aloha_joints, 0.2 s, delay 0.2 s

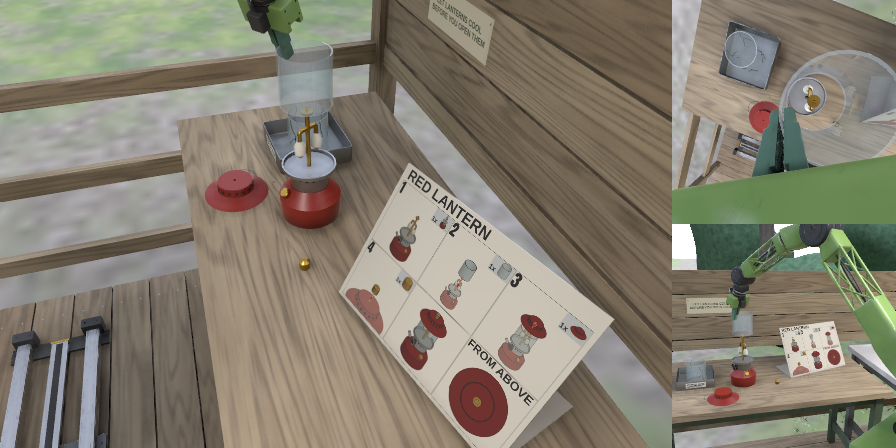R joints -9 35 85 0 40 0, 985 139 365, 33 5 -94, 15 -99 0, 4. Torso joints 632. Camera 368 -642 800, 52 54 -66, 72 -69 0
[-0.149, 0.617, 1.492, 0.000, 0.696, 0.003, 0.04, 0.632]

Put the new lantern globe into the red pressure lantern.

[-0.152, 0.681, 1.574, -0.019, 0.550, 0.019, 0.00, 0.632]
